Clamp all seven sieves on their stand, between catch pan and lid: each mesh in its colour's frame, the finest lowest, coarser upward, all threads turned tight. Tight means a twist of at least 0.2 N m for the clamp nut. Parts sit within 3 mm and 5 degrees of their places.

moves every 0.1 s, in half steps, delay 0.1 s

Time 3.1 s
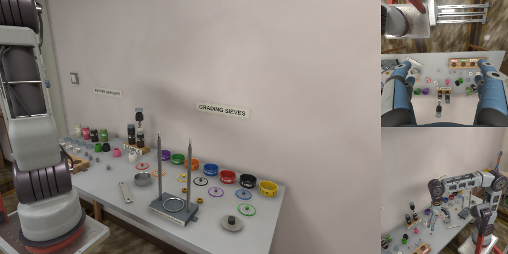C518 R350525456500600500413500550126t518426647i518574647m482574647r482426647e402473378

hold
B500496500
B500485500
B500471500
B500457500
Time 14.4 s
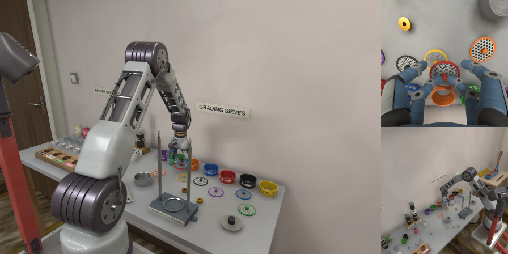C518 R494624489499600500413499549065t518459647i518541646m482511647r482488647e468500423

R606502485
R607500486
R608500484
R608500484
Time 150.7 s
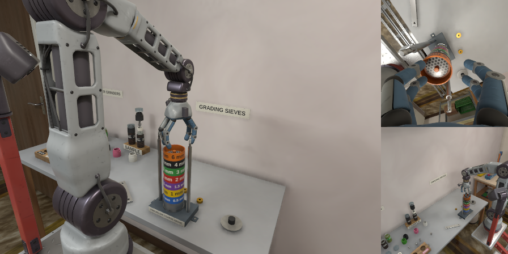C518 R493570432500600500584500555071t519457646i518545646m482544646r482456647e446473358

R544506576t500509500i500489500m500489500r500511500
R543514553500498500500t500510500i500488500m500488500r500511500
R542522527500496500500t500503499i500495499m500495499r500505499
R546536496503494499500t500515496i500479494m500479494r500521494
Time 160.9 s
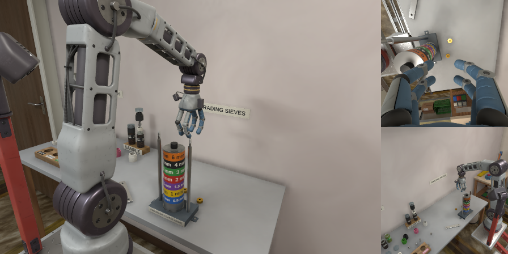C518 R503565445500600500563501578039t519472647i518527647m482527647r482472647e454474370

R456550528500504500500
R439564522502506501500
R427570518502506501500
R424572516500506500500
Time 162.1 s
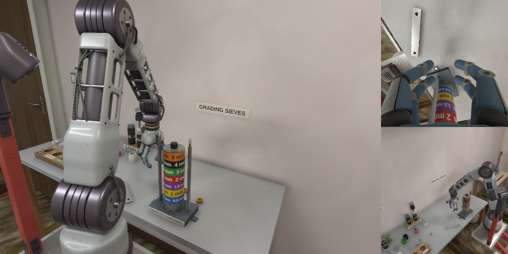C518 R462607457501600500576500565039t519472647i518527647m482527647r482472647e450479390

R417566487500520500500
R418568490501520503500
R423566493501518503500
R431560495500516500500
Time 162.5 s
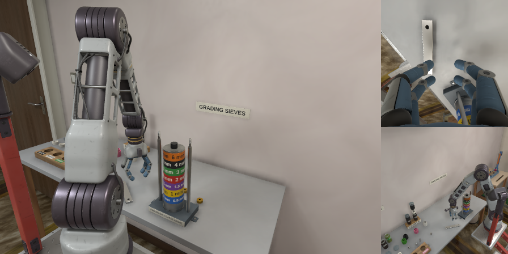C518 R445621454500600500585500553039t519472647i518527647m482527647r482472647e444482400

R452548495500510500500
R476536498
R493520500501502503500
R497508501
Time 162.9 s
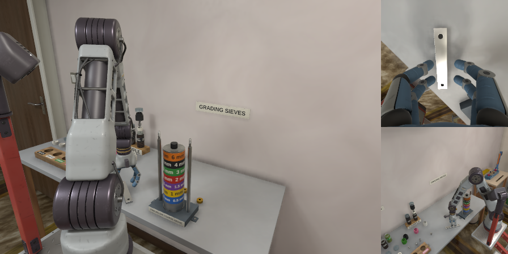C518 R434632454500600500589500546040t519472647i518527647m482527647r482472647e439487409

hold
hold
hold
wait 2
R498510499
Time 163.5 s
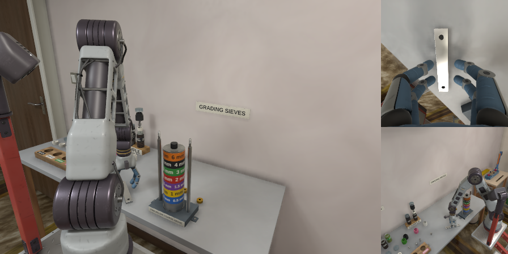C518 R434633454500600500589500546040t519472647i518527647m482527647r482472647e439487409

R497520498
R497524498
R498524496
R498522499
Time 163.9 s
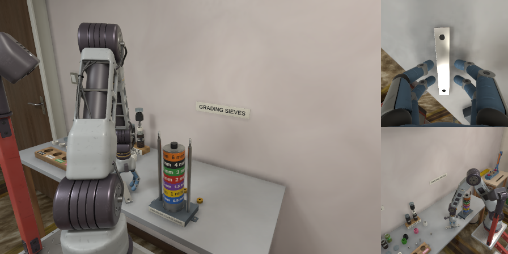C518 R433637453500600500589500546040t519472647i518527647m482527647r482472647e438489412

R498518499
R500510500
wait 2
Rt500504500i500497500m500497500r500504500
Rt500505500i500496500m500495500r500505500
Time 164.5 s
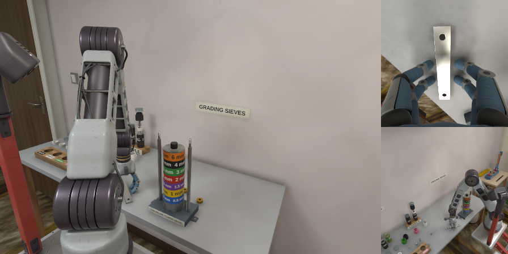C518 R433640453500600500589500546039t519472647i518527646m482527646r482472647e437491415

Rt500505500i500496500r500505500
Rt500505500i500496500m500495500r500505500
Rt500505500i500496500m500495500r500505500
Ri500496500r500505500
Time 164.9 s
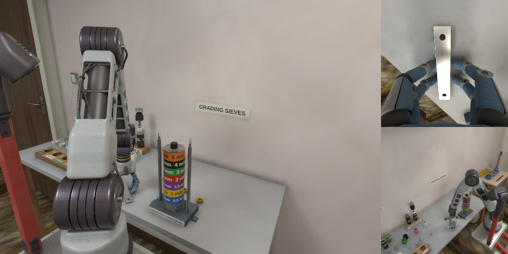C518 R433640453500600500589500546030t519478647i518523646m482523646r482476647e438491415

Rt499500500i500496500m500496500r500504500
Rt500505498i500494498m500494498r500506498
Rt500510496i500487495m500487495r500513495
Rt500514495i500483494m500482493r500518493
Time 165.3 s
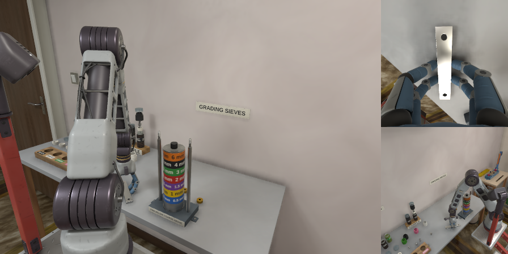C518 R433640453500600500589500546025t518480647i518521646m482520647r482479647e438491415

Rm500483494
R500502500
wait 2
R500482500
R500460500500498500500
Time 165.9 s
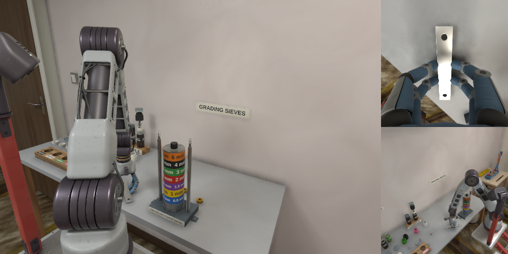C518 R433640453499600500589500546023t519481646i518520646m482519646r482481646e438491415

R506428501501496498500
R514408504500494500500
R531396506500490500500
R544398512500486500500
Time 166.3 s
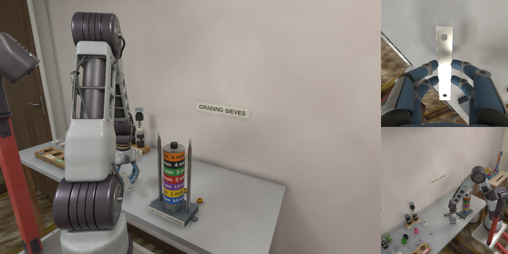C518 R435624453500600500587500549023t519481646i518520646m482520646r482481646e440484403

R556400511498482499500
R560402512498480499500
R564404509500480500500
R565406507500480500500
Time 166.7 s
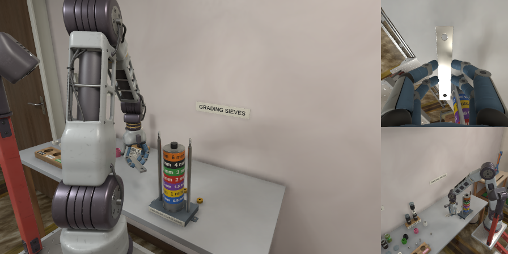C518 R447602456500600500580500560023t519481646i518520646m482520646r482481646e445478387

R568408507500478500500
R569408505500476500500
R570410499498476499500
R571412493499476497500
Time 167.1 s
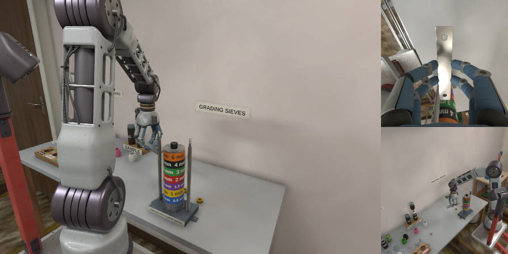C518 R462583456499600500569500572023t519482646i518520646m482520646r482481646e448475376

R575416486501476498500
R574418476500478500500
R570426459500480500500
R563434439498482499500
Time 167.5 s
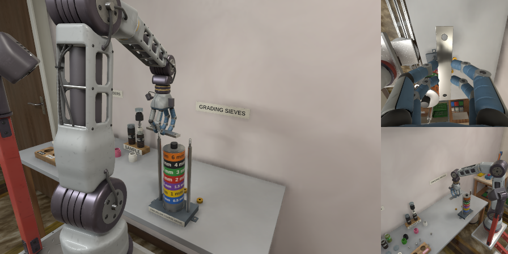C518 R477565452499600500556500583023t519482646i518520646m482520646r482481646e449474368

R553446420498488499500
R542458411498492499500
R528472412
R518488425i500483494
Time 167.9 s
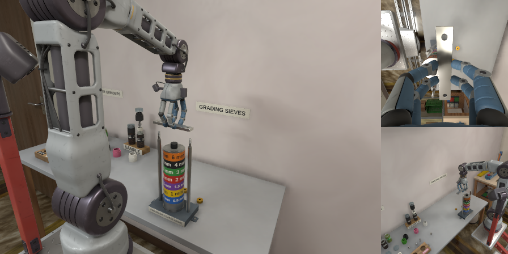C518 R488554435500600500548500587023t519482646i518520646m482520646r482481646e445473356

R511506449
R504516472
R501512491
hold
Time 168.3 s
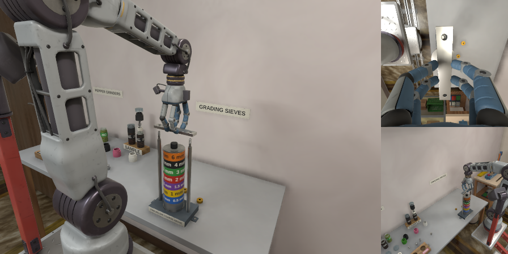C518 R489556426500600500548500587023t519482646i518520646m482520646r482481646e440473349

R500500500
R500500500
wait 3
R500502500
R500506500500498500500
R498510499
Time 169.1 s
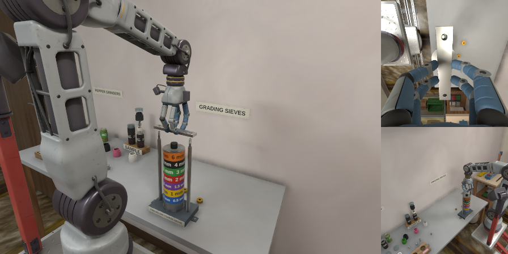C518 R489556426500600500549500587023t519482646i518520646m482520646r482481646e440473349

R498512499500498500500
R499512497
R500510500
R500510500
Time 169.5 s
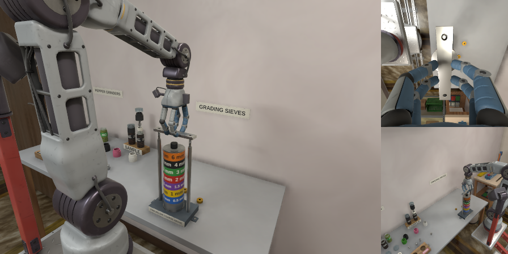C518 R489559425500600499547501588023t519482646i518520646m482520646r482481646e440473349

R500512500
R500512500
R500510500
R500510500
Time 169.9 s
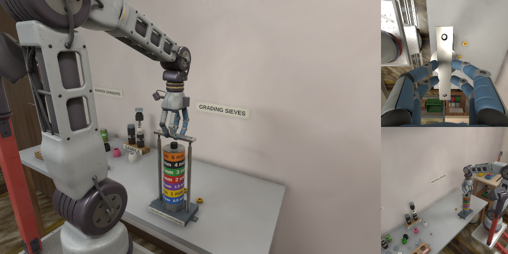C518 R489561425500600499547501588023t519482646i518520646m482520646r482481646e441473349

R500510500
R500512500
R500510500
R500510500
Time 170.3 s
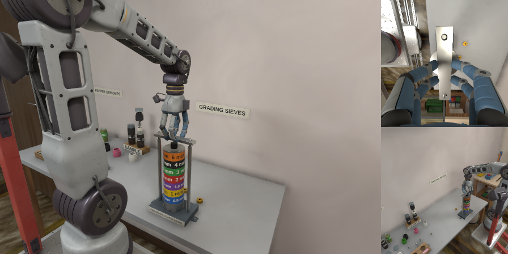C518 R489563425500600499547501588023t519482646i518520646m482520646r482481646e441473350

R500512500
R500512500
R500510500
R500506500
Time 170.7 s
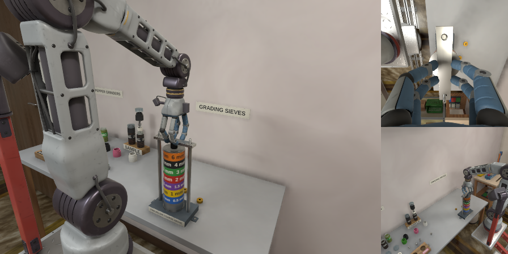C518 R489566425500600499547501588023t519482646i518520646m482520646r482481646e442473351

R500500500
hold
R500500500i499483494m499483494r499516495
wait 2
Ri499483493m499483494r499516494
Rt500510496i499484494m499485495r499514495
Rt500505499i500493498m500493498r500507498
R500500500500498500500t500499500i500500501m500500501r500500501
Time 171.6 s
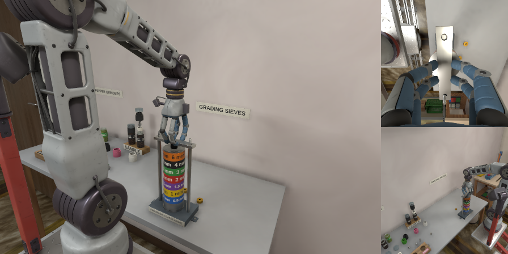C518 R489566425500600499547500588023t519481646i518520646m482520646r482481646e442473351

Ri500501500m500501500r500499500
hold
Rt500500499i500501499m500501499r500500499
Rt500498500i500502500m500502500r500499500
R500488500t500497500i500504500m500504500r500497500
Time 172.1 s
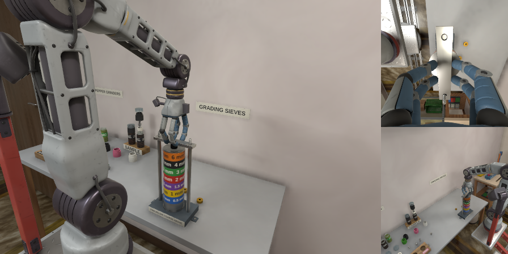C518 R489566425500600499547500589027t519479646i518522646m482522646r482479646e442473351

R500472500i500503500m500502500
R504464505t500498500i500501500
R508468509t500498500m500501500
R522484522r500499500
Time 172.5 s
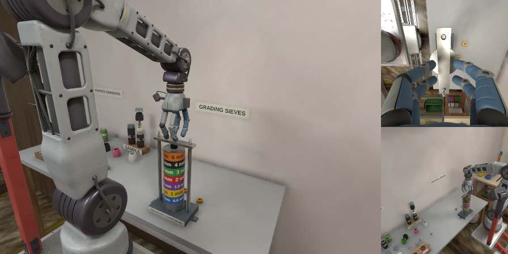C518 R490561426500600500547500589033t519476646i518525646m482524646r482476647e441473350

R536500537500498500500
R553522552500494500500
R565538560502488501500
R567558560500482500500
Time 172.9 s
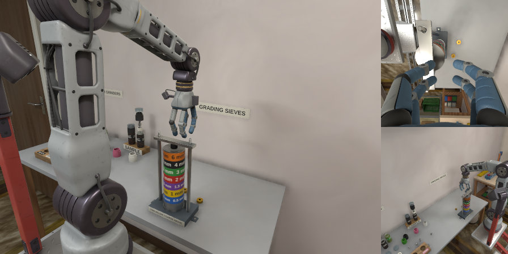C518 R498562435500600500544500590034t519475646i518525646m482525646r482475647e446473358

R562572549501476498500
R550586533501470498500
R539594520503466499500
R530600508501462498500
